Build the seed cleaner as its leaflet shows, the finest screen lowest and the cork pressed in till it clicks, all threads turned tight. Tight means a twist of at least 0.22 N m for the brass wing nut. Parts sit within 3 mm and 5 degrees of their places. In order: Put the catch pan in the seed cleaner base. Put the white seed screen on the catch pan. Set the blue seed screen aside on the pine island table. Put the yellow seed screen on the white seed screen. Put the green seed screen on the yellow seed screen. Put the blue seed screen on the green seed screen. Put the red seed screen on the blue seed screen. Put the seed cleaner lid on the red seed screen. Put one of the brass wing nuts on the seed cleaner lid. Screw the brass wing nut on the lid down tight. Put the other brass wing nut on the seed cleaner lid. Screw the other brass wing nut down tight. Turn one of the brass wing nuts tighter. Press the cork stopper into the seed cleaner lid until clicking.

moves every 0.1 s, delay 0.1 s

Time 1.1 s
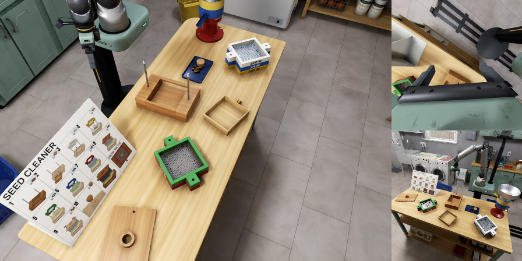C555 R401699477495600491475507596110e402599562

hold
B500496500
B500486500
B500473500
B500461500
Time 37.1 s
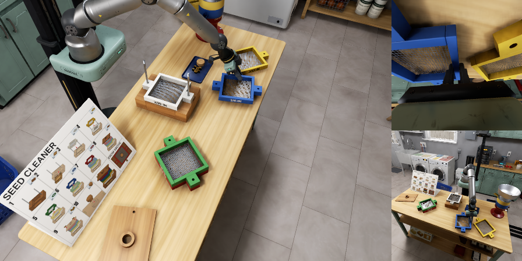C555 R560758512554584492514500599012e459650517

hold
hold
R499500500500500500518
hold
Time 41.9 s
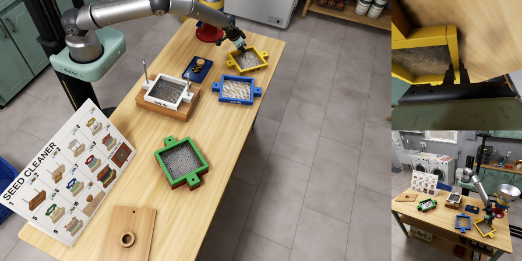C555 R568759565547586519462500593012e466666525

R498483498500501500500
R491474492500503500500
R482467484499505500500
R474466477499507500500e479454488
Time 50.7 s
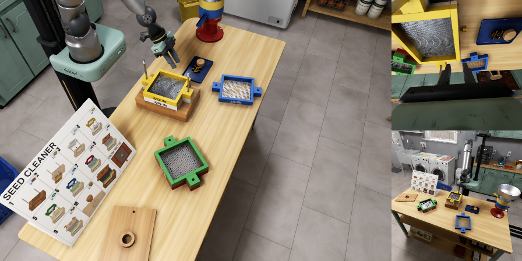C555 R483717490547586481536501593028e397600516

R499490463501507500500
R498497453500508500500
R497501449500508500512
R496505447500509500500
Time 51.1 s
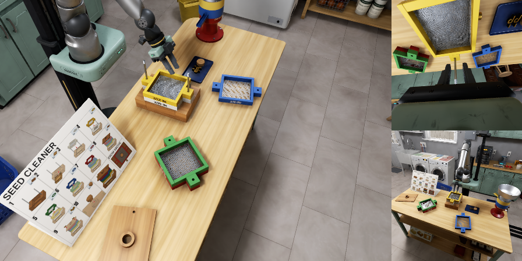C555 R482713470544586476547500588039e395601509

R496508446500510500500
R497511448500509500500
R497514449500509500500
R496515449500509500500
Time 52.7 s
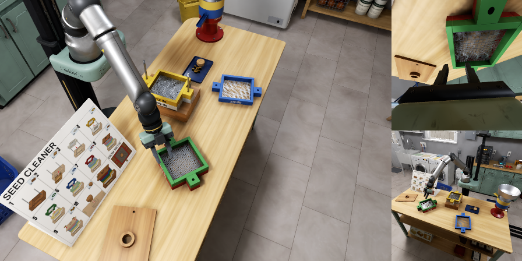C555 R477740381525587458586500550040e416635463

R500515492500501500500
R500508498
R500502500
hold
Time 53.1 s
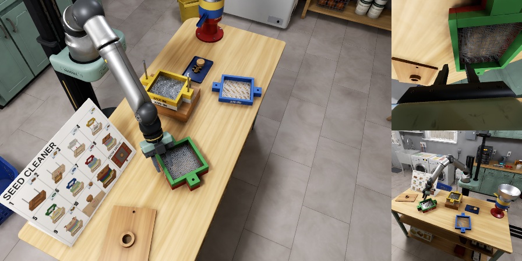C555 R477744379524587457587500550040e418638461

hold
hold
R500504500
R500509500
R501514500
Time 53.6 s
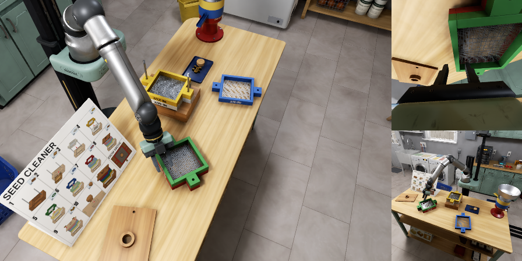C555 R477745379524587457587500550040e418639460

R501516501499501500500
R501515501
R501511500
R500505499
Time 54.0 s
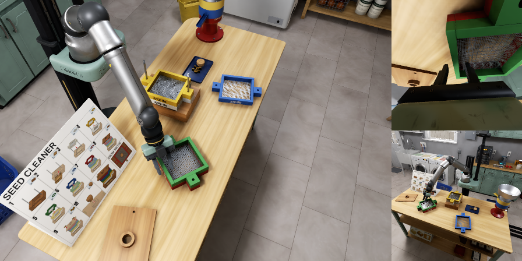C555 R477752380524587457587500549040e421643460

R500502500
hold
R500500500500500500460
hold
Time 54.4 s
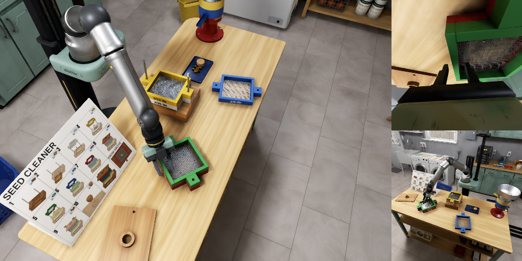C555 R477753379524587456587500549040e422643460

hold
hold
R500499500
R500492501
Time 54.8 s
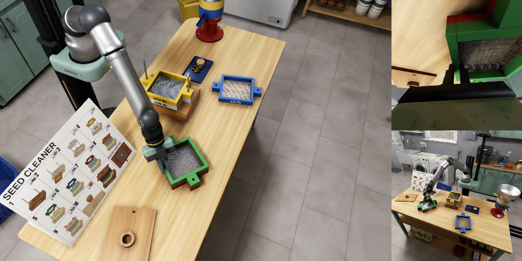C555 R477753379524587456587500549012e421643460

R500482502500499500500
R499469510500496499500
R498460519501494499500
R497456527501492500500
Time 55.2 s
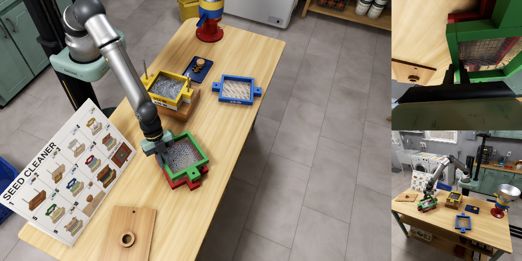C555 R477740384527587458585500553012e416633463

R498457532500490500500
R498457534500490500500
R497457534501490500500
R498457534501489500500
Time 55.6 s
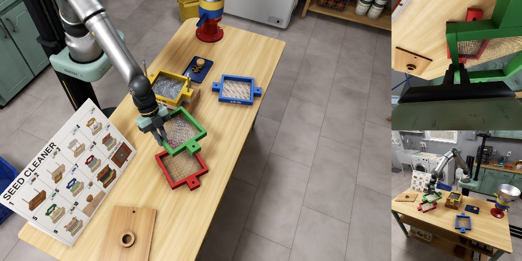C555 R476721398533587462575501566012e404619473

R497457535501489500500
R497460537501489500500
R497463540501488500500
R497469545501488500500
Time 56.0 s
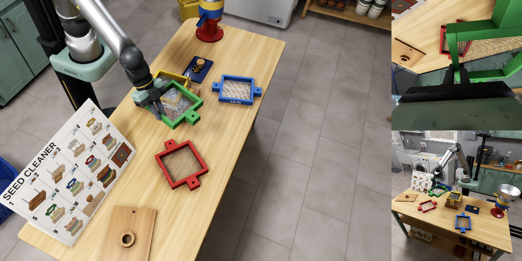C555 R474705412538587467565501576012e395610482

R496477549501488500500
R496485552501488500500
R495492554501489500500
R495497555501489500500
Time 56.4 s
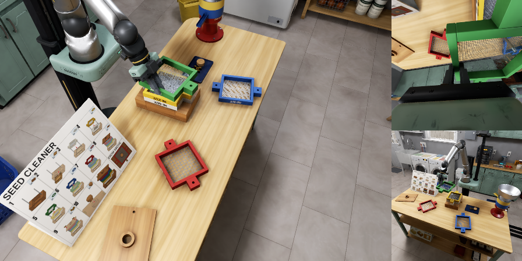C555 R472696437543587476548501588012e384601500

R496500553501489500500
R497507542501492500500
R498514529501495500500
R498517515501497500500
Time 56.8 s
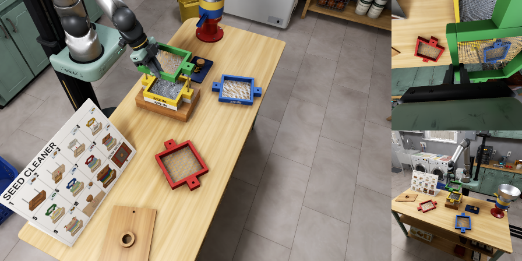C555 R470699456546587481537500593012e382599511

R499515505
R500509501
hold
hold
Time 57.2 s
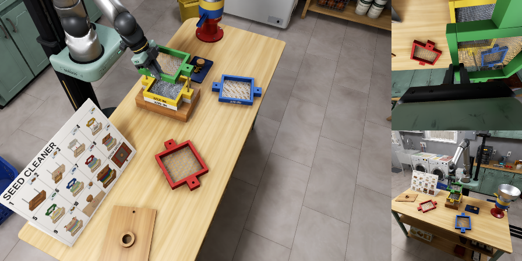C555 R470703457546587482536500593012e383599509

R500500500
hold
R501501500500500499500
R502502499
R502504499
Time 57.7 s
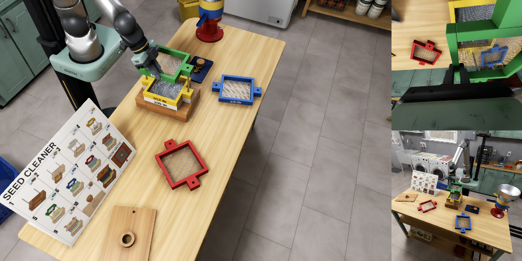C555 R470704457546587482536500593012e383599508

R501505500
R500505500
R499504500
R500505500
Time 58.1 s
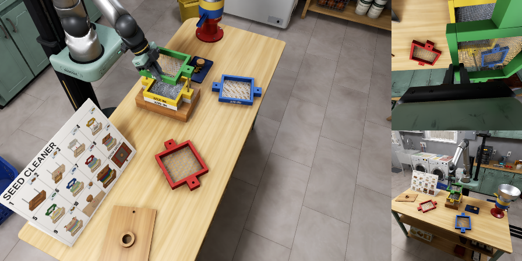C555 R471706457547587482536500593012e383600506

R500505500
R500505500
R500504501
R500503500
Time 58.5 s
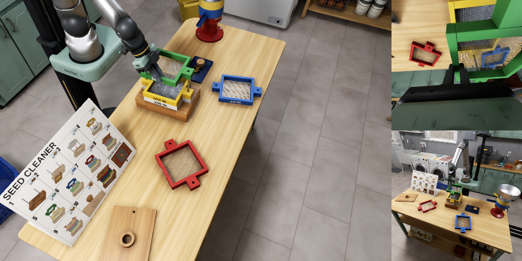C555 R471708457547587482536500593012e384600505

R500502500
R500502500
R500502500
hold
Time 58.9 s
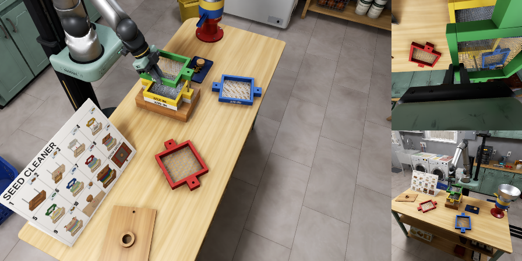C555 R471709457547587482536500593012e384600504

hold
hold
R500507500
R500514500
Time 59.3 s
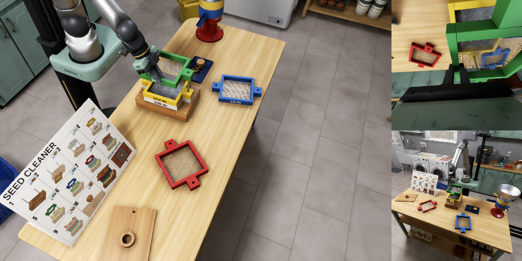C555 R471711457546587482536500593012e385601503

R501520500
R500523501
R500525500
R500525500
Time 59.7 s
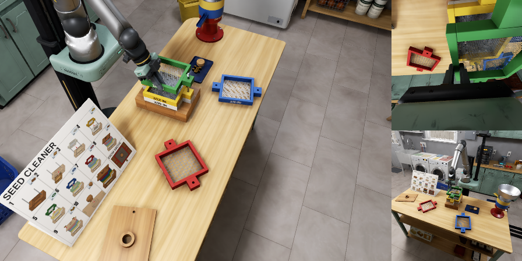C555 R471720457547587482536500593012e389603496

R500524500
R500521500
R500515500
R500509500
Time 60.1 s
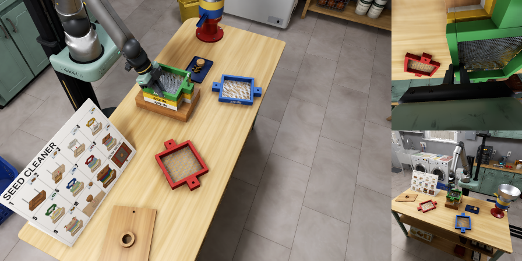C555 R471730457547587482536500593012e394606490

R500504500
hold
hold
R500501500500500500516
hold
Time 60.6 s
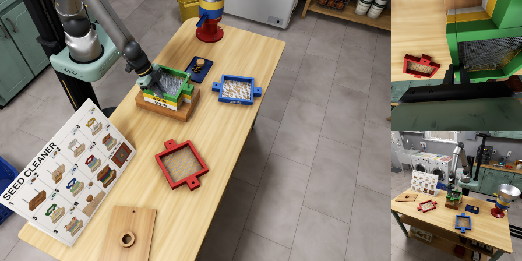C555 R471731457547587482536500593012e395607490

hold
hold
R500496500
R500488500
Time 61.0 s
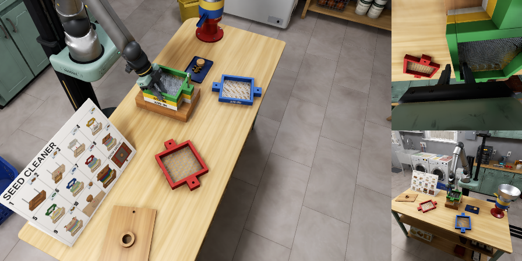C555 R471731457547587482536500593028e395607490

R500477500
R500466500
R503464504500499500500
R510470511
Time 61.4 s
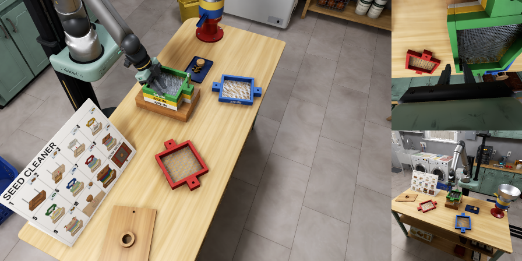C555 R471719457547587482536500593028e388602498

R520480521500498500500
R529491531500497500500
R534499536500497500512
R536501537500498500500
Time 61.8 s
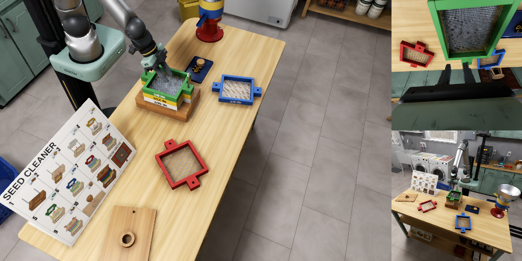C555 R481712468547587483533500594029e392601505

R537501537500497500500
R539503534500497500500
R541507529500497500500e530510500
R544511524500496500500
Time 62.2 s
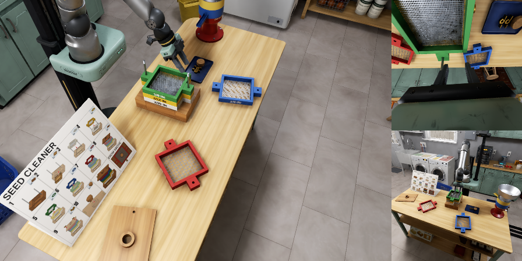C555 R498713484548587486529500596040e405604508

R545515515500496500500
R546520507500497499500
R545523499500497499500
R543525491500496500500
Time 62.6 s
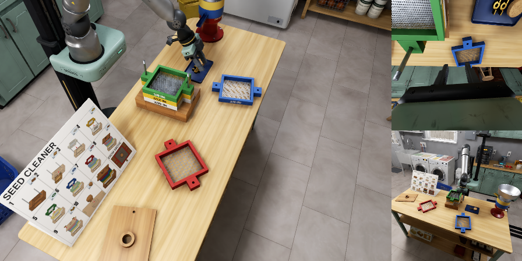C555 R516719489548587488524500597040e418611506

R541527486500497500500
R540528483500497499500
R540528483500497499500
R540528481500497500500
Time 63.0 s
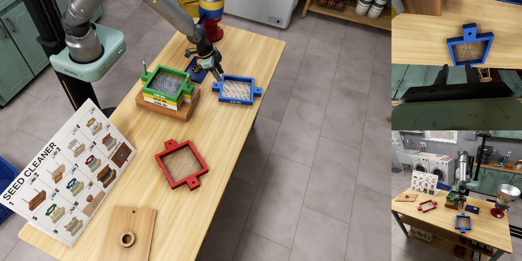C555 R537733484549587491519500598040e438629496

R538528483500497500500
R535529484500497499500
R527526488
R513521492
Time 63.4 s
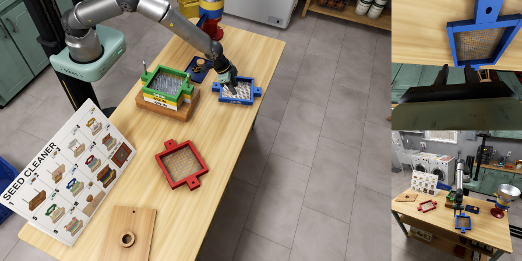C555 R553746477549587493514500599040e450647489

R504513497
R501506498
R500501499
hold
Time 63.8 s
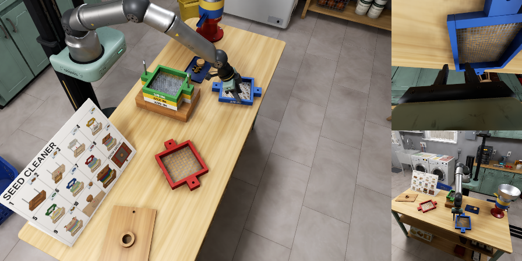C555 R555751476549587493514500599040e451650489

hold
R500505500
R500509500
R500514500500499500500
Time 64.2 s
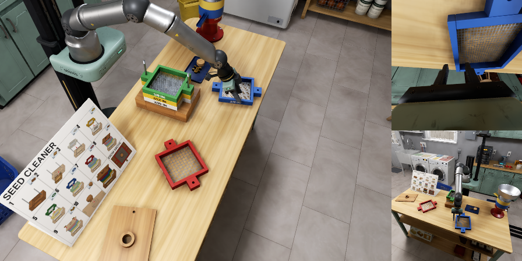C555 R555752476549587493514500599040e452651489

R500517500
R501515500
R501511500
R500505500
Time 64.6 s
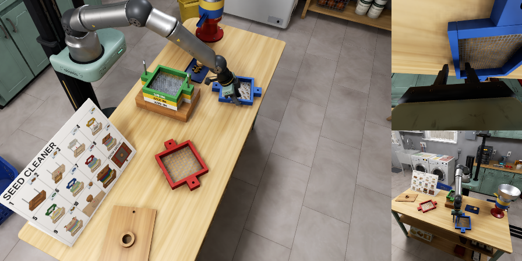C555 R555758475549587493514500599040e453654488

hold
hold
R500500500500500500460
hold
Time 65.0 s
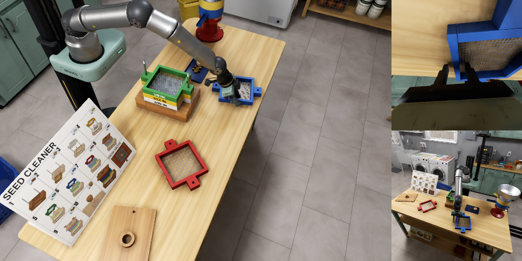C555 R555759475549587493514500599040e453655488

hold
hold
R500499500
R500493500
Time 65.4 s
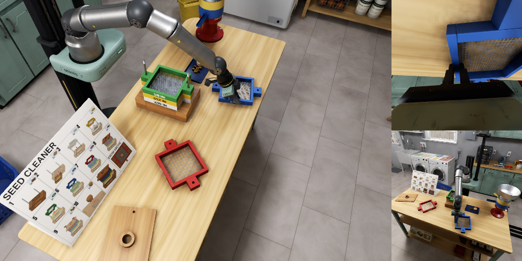C555 R555759476549587493514500599012e453655488

R498483500
R491471501500501500500
R483463502
R475459503501502500500
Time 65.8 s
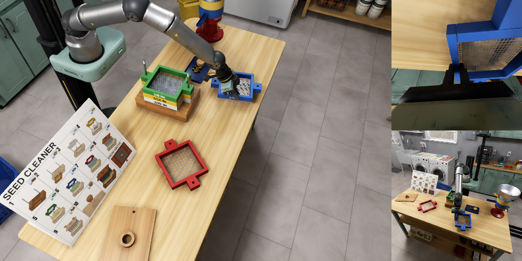C555 R551748476550587492514501599012e448645489

R470460504501503501500
R468461504500503501500
R468460504500503500500
R467460504501503500500
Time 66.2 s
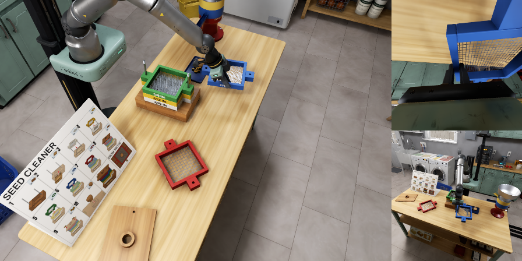C555 R539732477549587490518501598012e439631492

R467461504501503501500e464467506
R468461504500503501500e463470508
R467461503500503500500
R465462501501503500500
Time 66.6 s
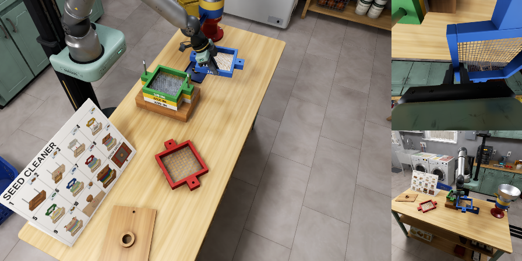C555 R525714479548587488523501597012e423616497

R463465498501503500500
R460471493501503501500
R457476489501503501500
R455482483500503500500
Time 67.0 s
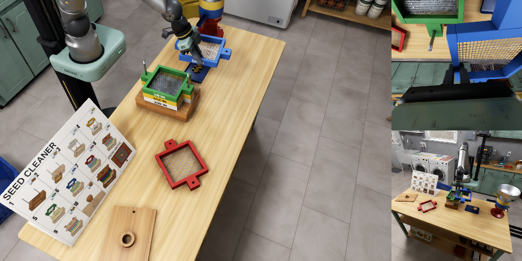C555 R505699476548587486528500596012e401604504

R455488480500504500500
R455494477501504500500
R456498474501503500500
R456499474500503500500
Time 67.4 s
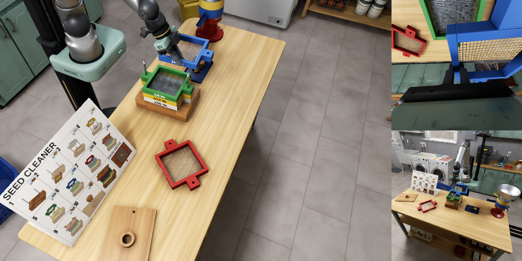C555 R488696468547587484532500595012e390600509

R459501476
R468508481500502501500
R479514487
R490516494
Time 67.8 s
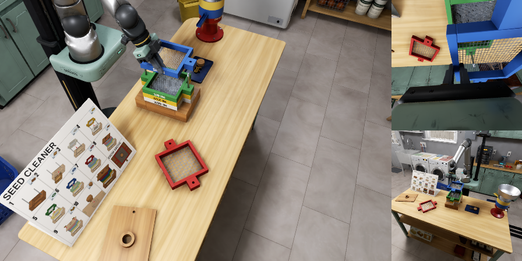C555 R471699458546587482535500593012e383598514

R497515498
R500509500
hold
R500499500501501499500
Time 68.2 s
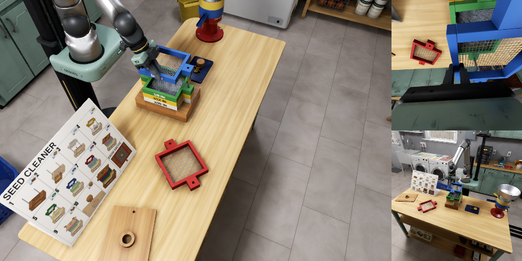C555 R470703457546587482536501593012e384599511

hold
R500500500
R500500501
R501502500
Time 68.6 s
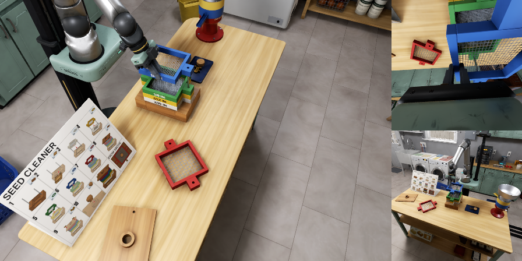C555 R470703457547587482536500593012e384599511

R501503500500499500500
R500504500
R500505500500500500500
R500505500
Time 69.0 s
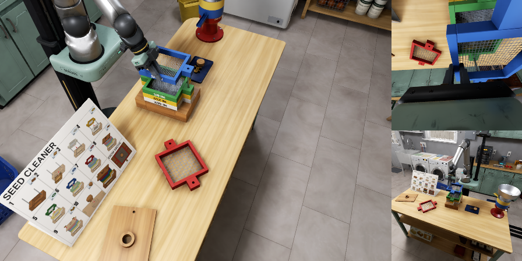C555 R470705457547587482536500593012e384599510

R500505500
R500504500
R500504500
R500505501
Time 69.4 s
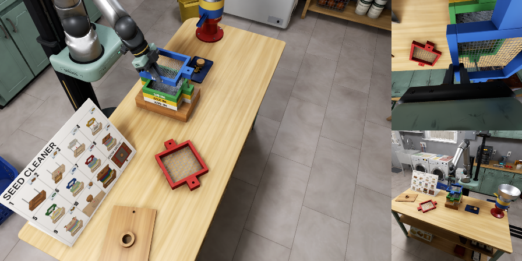C555 R470707457547587482536500593012e385600508

R500505500
R500503500
R500502500
R500502500
